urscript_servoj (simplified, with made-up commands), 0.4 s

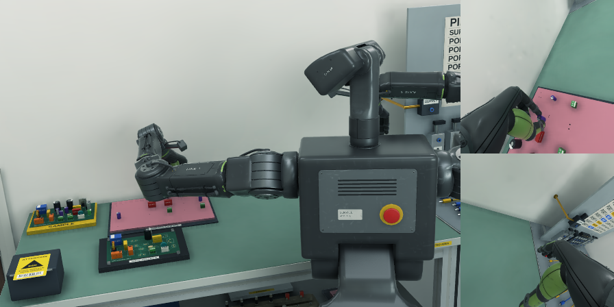R joints 113 22 -88 108 -103 99 -83, 460 -39 1053, 0 0 -100, 97 -26 0, 96, tips 15 -12 123, 21 106 124, 4 106 125, -13 107 122, -28 104 102. L joints 58 73 -44 63 96 -69 -37, 510 561 903, 0 0 -100, -94 34 1, 1, tips 15 -35 124, 16 -59 126, 7 -44 68, -10 -41 61, -22 -40 55. Torso joints 348. Base. Camera -1204 83 1559, 94 17 -30, 15 -99 -7
right: servoj([1.9761, 0.3814, -1.5432, 1.8779, -1.7993, 1.7351, -1.4402])
right: rq_move(0)
right: set_thumb([0.015, -0.012, 0.123])
right: set_index([0.021, 0.106, 0.124])
right: set_middle([0.004, 0.106, 0.125])
right: set_ring([-0.013, 0.107, 0.122])
right: set_little([-0.028, 0.104, 0.102])
left: servoj([1.0056, 1.2667, -0.7624, 1.1007, 1.6763, -1.1995, -0.6458])
left: rq_move(252)
left: set_thumb([0.015, -0.035, 0.124])
left: set_index([0.016, -0.059, 0.126])
left: set_middle([0.007, -0.044, 0.068])
left: set_ring([-0.010, -0.041, 0.061])
left: set_little([-0.022, -0.040, 0.055])
set_torso([0.348])
set_base([0.000, 0.000, 0.0000])

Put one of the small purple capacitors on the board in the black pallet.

right: servoj([1.9750, 0.3829, -1.5438, 1.8759, -1.8003, 1.7333, -1.4431])
left: servoj([0.7619, 1.8035, -0.9438, 1.6726, 1.6274, -0.7529, 0.1548])
left: rq_move(255)
left: set_thumb([0.015, -0.040, 0.123])
left: set_index([0.016, -0.054, 0.124])
left: set_middle([0.006, -0.044, 0.068])
left: set_little([-0.021, -0.040, 0.055])
set_base([0.000, 0.000, 0.0004])
